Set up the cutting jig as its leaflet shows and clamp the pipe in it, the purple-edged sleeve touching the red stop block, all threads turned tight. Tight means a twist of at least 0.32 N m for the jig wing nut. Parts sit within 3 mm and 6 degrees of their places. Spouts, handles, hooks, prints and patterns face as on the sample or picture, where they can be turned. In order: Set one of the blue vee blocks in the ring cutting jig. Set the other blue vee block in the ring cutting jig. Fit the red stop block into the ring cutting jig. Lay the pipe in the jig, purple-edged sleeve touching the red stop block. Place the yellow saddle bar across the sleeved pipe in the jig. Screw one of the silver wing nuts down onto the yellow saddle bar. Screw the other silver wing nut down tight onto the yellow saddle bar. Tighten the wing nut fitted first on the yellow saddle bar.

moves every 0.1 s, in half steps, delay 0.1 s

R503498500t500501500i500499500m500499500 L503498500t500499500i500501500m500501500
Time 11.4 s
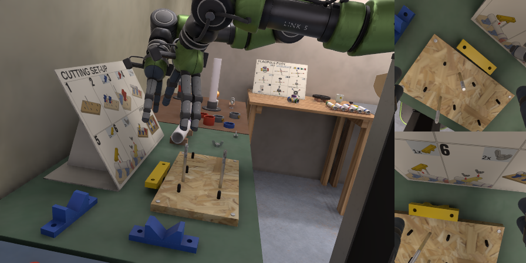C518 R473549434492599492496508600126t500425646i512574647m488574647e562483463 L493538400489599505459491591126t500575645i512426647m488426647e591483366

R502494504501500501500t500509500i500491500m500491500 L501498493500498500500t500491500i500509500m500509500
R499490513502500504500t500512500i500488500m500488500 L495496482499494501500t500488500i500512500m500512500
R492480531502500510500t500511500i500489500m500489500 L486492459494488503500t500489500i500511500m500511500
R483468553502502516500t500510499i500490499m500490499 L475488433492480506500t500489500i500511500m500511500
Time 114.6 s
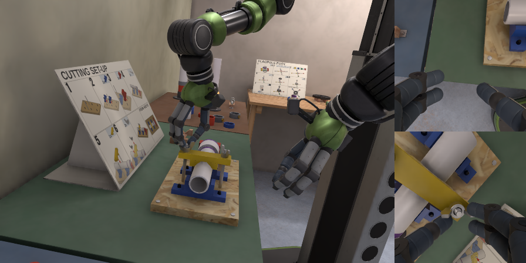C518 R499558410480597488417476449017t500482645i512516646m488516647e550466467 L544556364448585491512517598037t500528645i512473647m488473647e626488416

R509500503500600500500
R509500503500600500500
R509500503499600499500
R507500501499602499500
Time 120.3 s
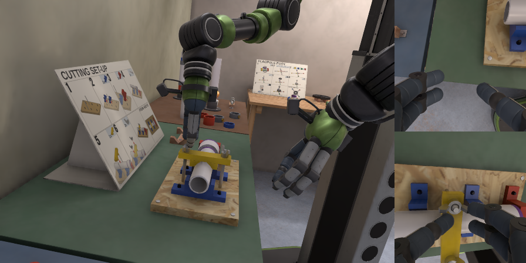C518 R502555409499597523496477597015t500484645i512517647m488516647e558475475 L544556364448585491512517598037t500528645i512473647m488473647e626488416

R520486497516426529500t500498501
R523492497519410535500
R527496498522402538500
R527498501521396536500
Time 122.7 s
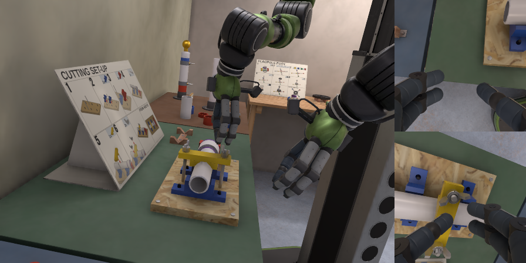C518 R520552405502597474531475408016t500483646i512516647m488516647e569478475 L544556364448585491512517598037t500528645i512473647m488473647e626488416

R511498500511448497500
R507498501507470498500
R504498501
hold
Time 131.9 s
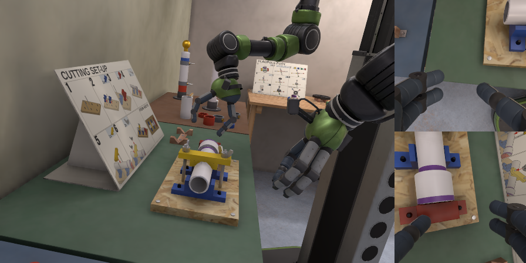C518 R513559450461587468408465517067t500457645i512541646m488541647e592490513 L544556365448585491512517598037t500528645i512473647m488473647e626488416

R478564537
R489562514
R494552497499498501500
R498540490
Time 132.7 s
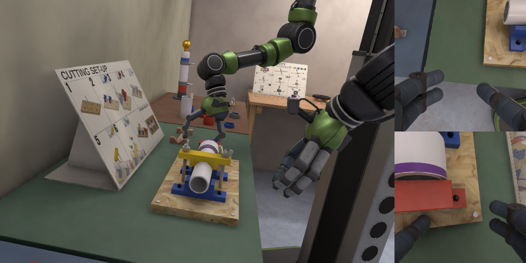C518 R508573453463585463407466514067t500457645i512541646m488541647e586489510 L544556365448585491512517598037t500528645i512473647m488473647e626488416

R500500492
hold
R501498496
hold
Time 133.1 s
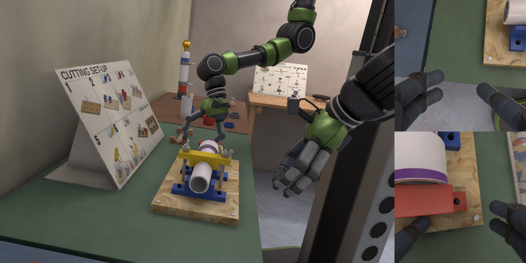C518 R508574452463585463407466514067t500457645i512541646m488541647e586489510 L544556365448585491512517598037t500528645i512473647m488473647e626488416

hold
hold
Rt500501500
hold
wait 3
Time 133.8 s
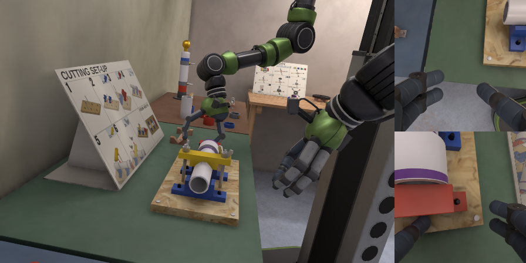C518 R508573452463585463407466514067t500457645i512541646m488541647e586489510 L544556365448585491512517598037t500528645i512473647m488473647e626488416

hold
hold
hold
hold
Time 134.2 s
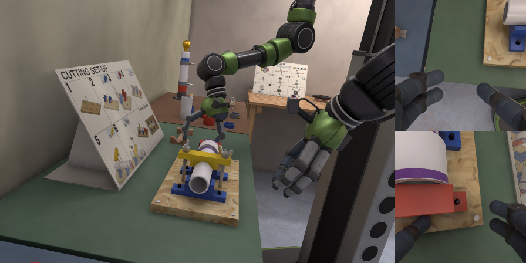C518 R508573452463585463407466514067t500457645i512541646m488541647e586489510 L544556365448585491512517598037t500528645i512473647m488473647e626488416

hold
hold
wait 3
R501498501
R502494507
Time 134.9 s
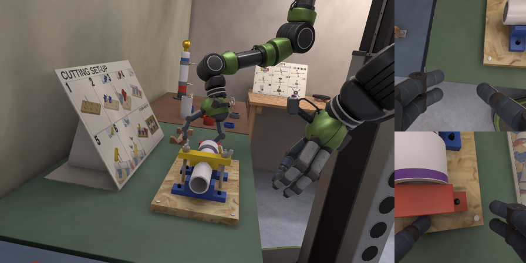C518 R508573452463585463407466514067t500458645i512541646m488541647e586489510 L544556365448585491512517598037t500528645i512473647m488473647e626488416

R503484514t500500501
R505470518
R506444514t500499500
R509420505t500500499
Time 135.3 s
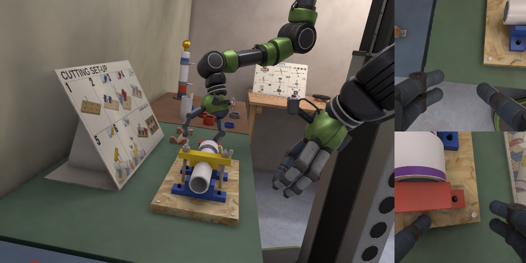C518 R509571454463585463407466514067t500457646i512541646m488541647e587489511 L544556364448585491512517598037t500528645i512473647m488473647e626488416

R515402490
R525394477
R533394465
R538400459
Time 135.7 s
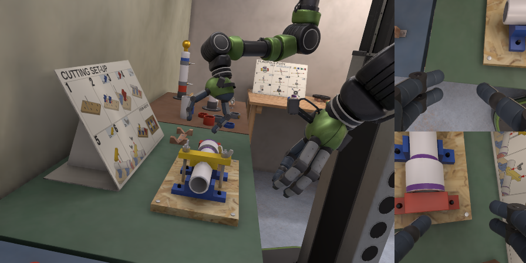C518 R511556452463585463407466514067t500458645i512541646m488541647e592490513 L544556365448585491512517598037t500528645i512473647m488473647e626488416

R534418464500500500500
R526438472
R516464483
hold
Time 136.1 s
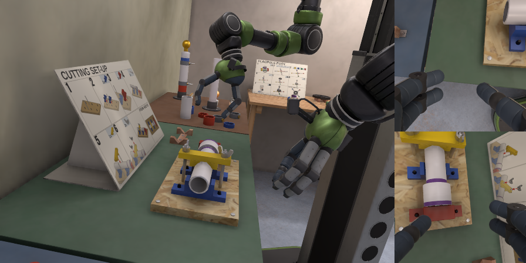C518 R516544447463585463407465514067t500458645i512541646m488541647e594490514 L544556365448585491512517598037t500528645i512473647m488473647e626488416

hold
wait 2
L494502503
L485504505503500500500
L465510508507502498500
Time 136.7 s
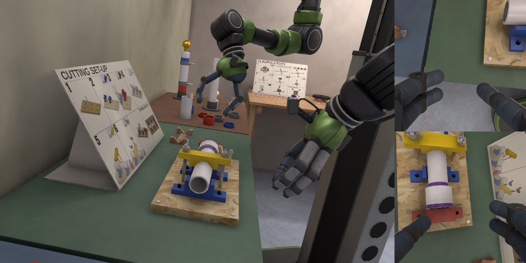C518 R516542446463585463407466514067t500458645i512541646m488541647e594490514 L544556365448585491512517598037t500528645i512473647m488473647e626489416

R501498501 L445516512513502498500
L425522515516502498500
L411526518518502498500
L403528521520502497500
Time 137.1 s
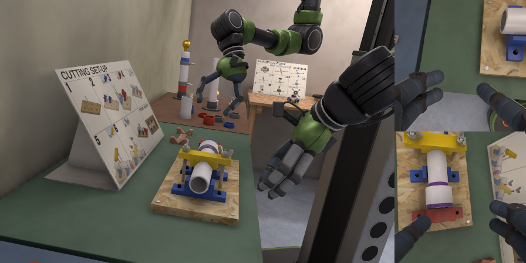C518 R516542446463585463407466514067t500458645i512541646m488541647e594490514 L535559366449586497513511599037t500528645i512473647m488473647e620490408

L400528521520502497500
L400528521520502497500
L404528523520502497500
L417526524518502498500
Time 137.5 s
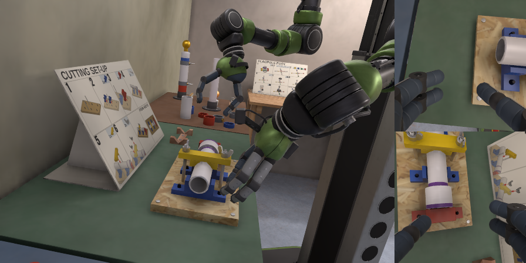C518 R516542446463585463407466514067t500458645i512541646m488541647e594490514 L521564369451587506514502599037t500528645i512473647m488473647e610489400

L433522525516502498500
L456514527
L474510525
L491504521
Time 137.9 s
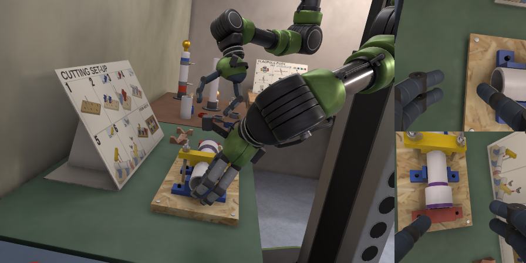C518 R516542446463585463407466514067t500458645i512541646m488541647e594490514 L509568373452587514515493599037t500528645i512473647m488473647e599487393

L499502518
L502500516
L503500514
L503500511
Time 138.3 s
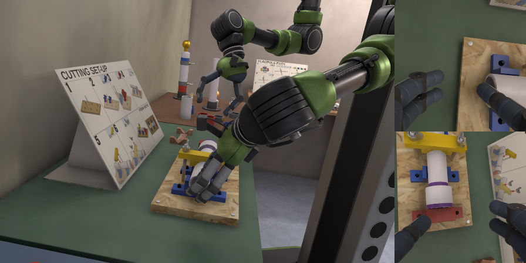C518 R516542446463585463407466514067t500458645i512541646m488541647e594490514 L508568376452587514515492599037t500527645i512473647m488473647e599487394

L503500511t500501501
Lt500503501
hold
L503500506t500505502
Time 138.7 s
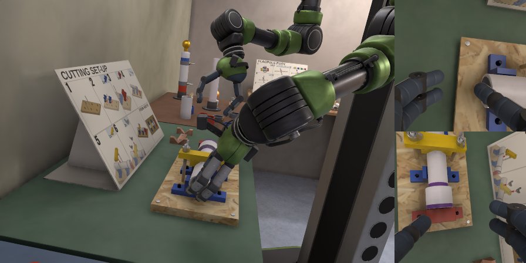C518 R516542446463585463407466514067t500458645i512541646m488541647e594490514 L508568377452586514515492599034t500524645i512473647m488473647e599487394

Lt500506502
Lt500507502
Lt500508501
Lt500509501
L503500508
L503500511t500510501
hold
Lt500511502
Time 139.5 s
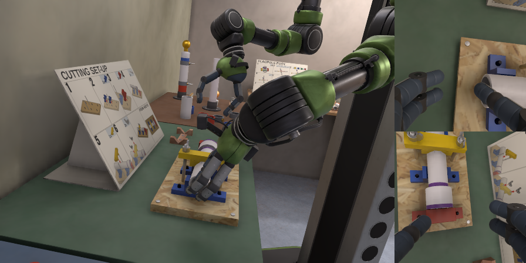C518 R516542446463585463407466514067t500458645i512541646m488541647e594490514 L508568377452586514515492599034t500524645i512473647m488473647e599487394

Lt500512502
Lt500513502
Lt500514502
hold
Lt500518502i500497500m500497500
L503500506t500529500i500488500m500488500
L503500500t500538498i500483500m500484500
L504498493t500540497
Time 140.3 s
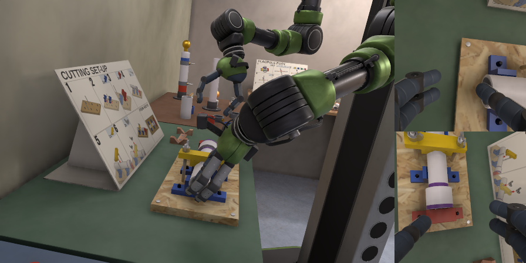C518 R516542446463585463407466514067t500458645i512541646m488541647e594490514 L507568376451586514515492599050t500531645i512464647m488464647e599487394

L507494487t500538496
L514480480t500536496
L523462472t500532495i500499500
L533440465t500529495m500499500
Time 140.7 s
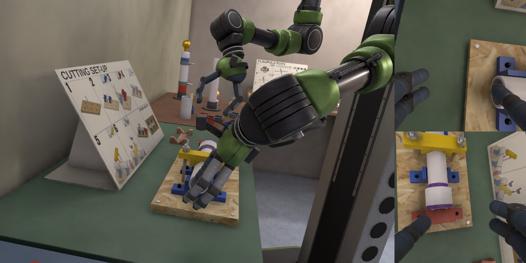C518 R516542446463585463407466514067t500458645i512541646m488541647e595490514 L508565371452586514515492599082t500556644i512456647m488457647e599487393

R504498504 L540430458t500511498
L538422448t500483504
L537424447t500476505
L530438457t500480503
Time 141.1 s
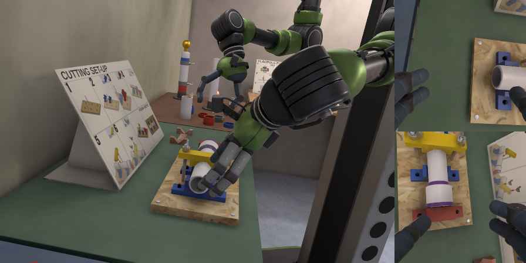C518 R516542447463585463407466514067t500458645i512541646m488541647e595490515 L513556366452586514515492599086t500560644i512456647m488457647e602488393

L523454470
L515472484
hold
hold
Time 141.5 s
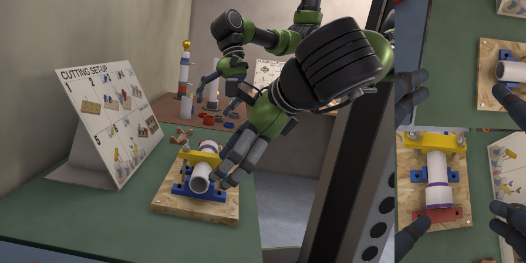C518 R516542446463585463407466514067t500458645i512541646m488541647e594490514 L516549360452586514515492599072t500546646i512456647m488457647e603488393

hold
hold
hold
hold
hold
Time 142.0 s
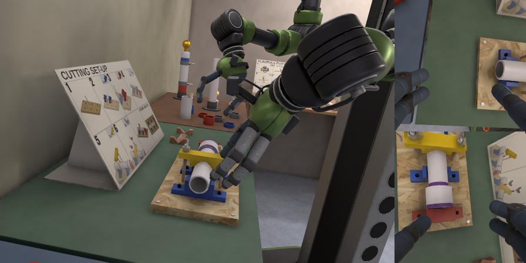C518 R516542446463585463407466514067t500458645i512541646m488541647e594490514 L517549360452586514515492599072t500546646i512456647m488457647e603488393

hold
hold
hold
L501498501
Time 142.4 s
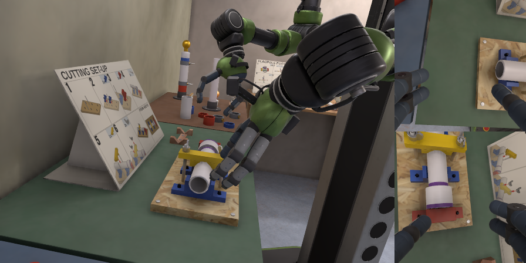C518 R516542446463585463407466514067t500458645i512541646m488541647e594490514 L517549360452586514515492599072t500546646i512456647m488457647e603488393

hold
hold
hold
hold
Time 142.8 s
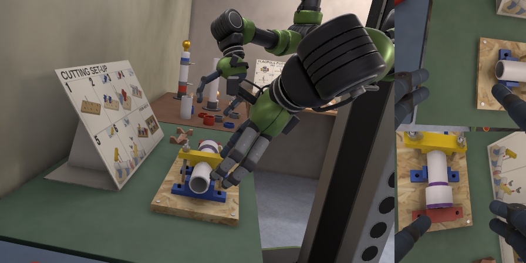C518 R516542446463585463407466514067t500458645i512541646m488541647e594490514 L517549360452586514515492599072t500546646i512456647m488457647e603488393

done
